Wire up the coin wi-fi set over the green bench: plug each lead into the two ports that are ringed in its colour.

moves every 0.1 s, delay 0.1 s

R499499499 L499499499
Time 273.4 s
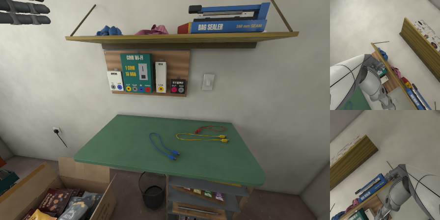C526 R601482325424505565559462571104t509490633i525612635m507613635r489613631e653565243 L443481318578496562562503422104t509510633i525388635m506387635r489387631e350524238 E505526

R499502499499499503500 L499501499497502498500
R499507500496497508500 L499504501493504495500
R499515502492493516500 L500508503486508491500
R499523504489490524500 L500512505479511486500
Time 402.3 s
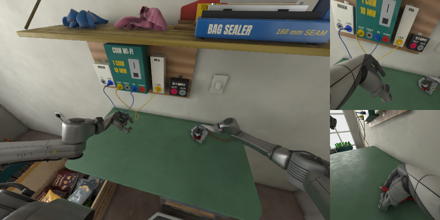C542 R548670365447577464444500583008t517534622i518568623m507547580r489543572e614604287 L455619350574567508511500401014t516471622i518428623m507453580r489457571e348565276 E513542

hold
Rt500503500i500497500
Rt500504500i500495500
Rt501504500
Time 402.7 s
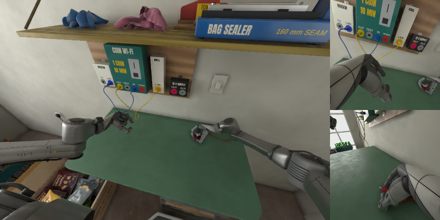C542 R548670365447577464444500583006t517535622i518567624m507547580r489543572e614604287 L455619350574567508511500401014t516471622i518428623m507453580r489457571e348565276 E513542

Rt501504500i501495500
Rt500504500i500498500
Rt500506498i501494497m500500499r500500499
Rt501514495i502486493m500500497r500500497
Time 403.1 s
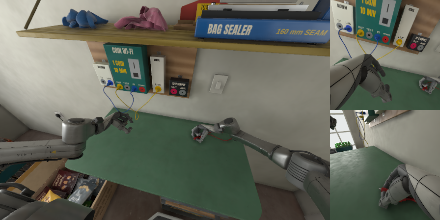C542 R548670365447577464444500583002t518538622i519564624m507547580r489543572e614604287 L455619350574567508511500401014t516471622i518428623m507453580r489457571e348565276 E513542

Rt502521491i504479488m500500496
Rt502521491i504479488m500500496r500500497
Rt502521491m500500497r500500497
Rt502521492m500500497r500500497
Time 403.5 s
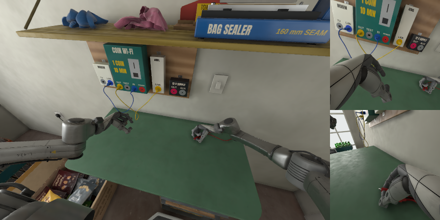C542 R548671365447577464444500583000t518539621i520561623m507547576r489544568e614604287 L455619350574567508511500401014t516471622i518428623m507453580r489457571e348565276 E513542

Rt502521492m500500497r500500497
R498498498t502521492m500500497r500501497
R495495496500501501500t502521491m500500497r500501497
R489494495500506501500t502518493i502483491m500500497r500501497
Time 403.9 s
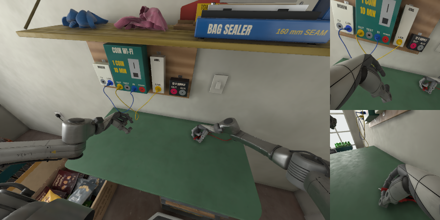C542 R547670365447577464444500583000t518539622i520561623m507547572r489544564e614604287 L455619350574567508511500401014t516471622i518428623m507453580r489457571e348565275 E513542

R484495494500512500500t501512496i501489495m500500497r500501497
R481498493500515500500t501509497i501491496m500501497
R481501494501515500500t501512496i501488494r500501499
R486503496501510500500t501514494i501486492m500502499r500501499
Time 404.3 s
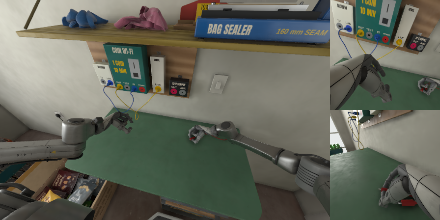C542 R540669363442577474459500591000t518539622i520562624m507548568r489545561e619603283 L455619350574567508511500401014t516471622i518428623m507453580r489457571e348565275 E513542

R492504497500505501500t501517493i502484491m500501500
R497503498t501514495i503487493
Rt501509497i502491496r500501500
Rt501511496i502489494
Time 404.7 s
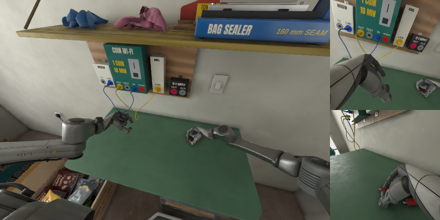C542 R537670363439576478466500594000t518539622i520562624m507549567r489546560e619603282 L455619350574567508511500401014t516471622i518428623m507453580r489457571e348565275 E513542

Rt501513495i502487493
Rt501513495
Rt500506498i500494497
R500500499t500499500i499500500
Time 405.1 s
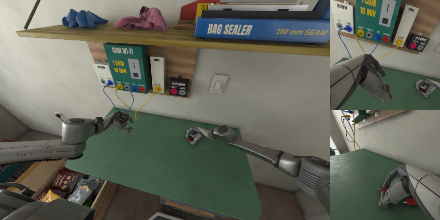C542 R537671363439576478466500594000t518539622i521562624m507549568r489547560e619603282 L455619350574567508511500401014t516471622i518428623m507453580r489457571e348565276 E513542

Ri499501500
Rt500499500
Rt500499500i500501500
Rt500498500i500502500
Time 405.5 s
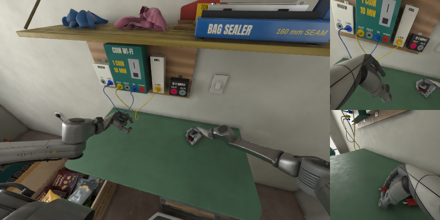C542 R536670363439576478466500594003t518538621i520564624m507549568r489547560e619603282 L455619350574567508511500401014t516471622i518428623m507453580r489457571e348565276 E513542

Rt499493501i499506500m500499502r500499502
Rt498490501i498509500m500499506r500497506
Rt498490501i498509500m500499506r500497507
Rt498491501i498506500m500500507r500498507
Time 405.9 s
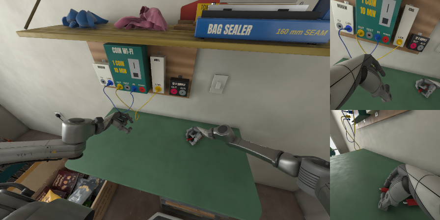C542 R536670363439576478466500594011t517532621i518571623m507548572r489545564e619603282 L455619350574567508511500401014t516471622i518428623m507453580r489457571e348565276 E513542

Rm500500506r500499505
Rt500498501i499500500m500500506r500500504
Rt500504500i500496499m500500503r500500502
Rt501511498i502489497m500500498r500501498
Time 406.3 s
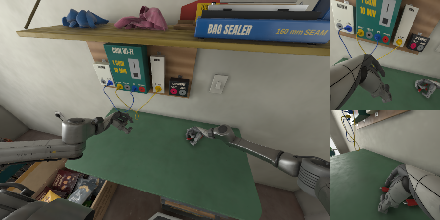C542 R536670363439576478466500594016t516528622i517574623m507547579r489543571e619603282 L455619350574567508511500401014t516471622i518428623m507453580r489457571e348565276 E513542

Rt501518495i503483493r500500497
Rt500498501i500502501m500499500r500499500
Rt498491503i498508504m500500502r500500502
Rt498490503i498509504r500500503
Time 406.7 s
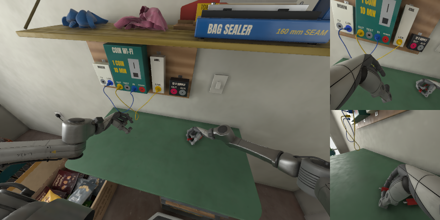C542 R536671363439576478466500594004t517536620i519567621m507547578r489543569e619604282 L455619350574567508511500401014t516471622i518428623m507453580r489457571e348565275 E513542

Rt498492502i499503501m500500502
R503501499t499494502i500502501
R505501500
R507501501t499495501
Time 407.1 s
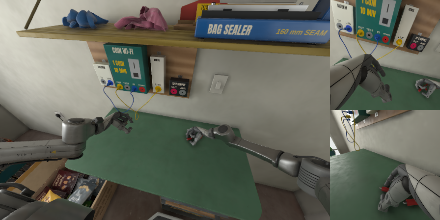C542 R537670363439576478466500594013t516530622i518572624m507547580r489543572e620603282 L455619350574567508511500401014t516471622i518428623m507453580r489457571e348565276 E513542

R508502501
R507503500i500499499
Rt500497501
Rt500498502
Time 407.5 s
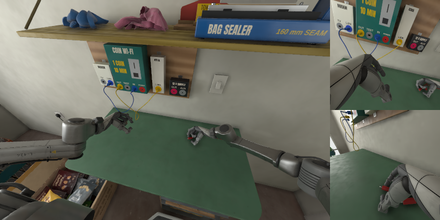C542 R539670364439576478466500594015t516529622i518571624m507547580r489543572e620604282 L455619350574567508511500401014t516471622i518428623m507453580r489457571e348565276 E513542

hold
hold
Rt500498502
R502503500
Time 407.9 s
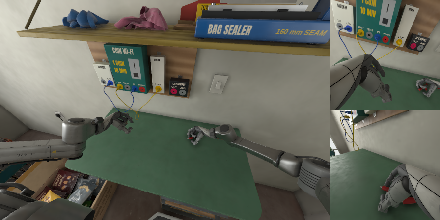C542 R539670364439576478466500594014t516529622i518571623m507547580r489543572e620603282 L455619350574567508511500401014t516471622i518428623m507453580r489457571e348565276 E513542

hold
R502502501t500499501
R501500502
R502496503
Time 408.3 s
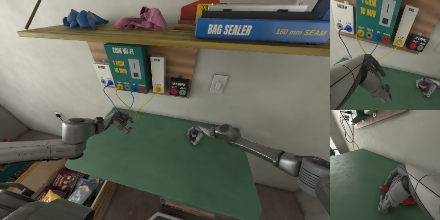C542 R539670364439576478466500594014t516529623i518571623m507547580r489543572e620603282 L455619350574567508511500401014t516471622i518428623m507453580r489457571e348565276 E513542

R502492504t500500501
R505488503t500501500
R508487502t501502499
R510489502
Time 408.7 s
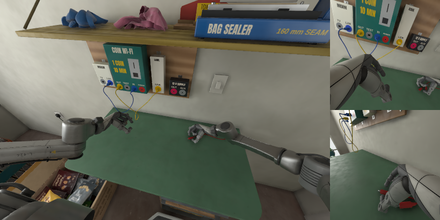C542 R540667366439576478466500594014t516529623i518571623m507547580r489544572e620601283 L455619350574567508511500401014t516471622i518428623m507453580r489457571e348565275 E513542

R509493502
R505496501
hold
hold
